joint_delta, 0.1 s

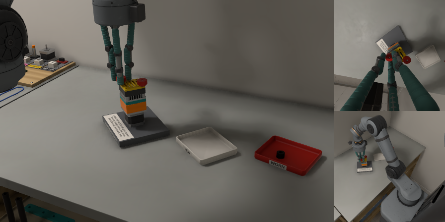R joints 12 -12 30 104 -14 54 108, 578 -32 142, -1 0 -100, 85 -52 -1, 23. Torso joints 817. Base. Camera -217 -584 535, 78 42 -46, 46 -89 -3

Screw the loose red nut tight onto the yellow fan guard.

R455560494512500490789492 B500500500
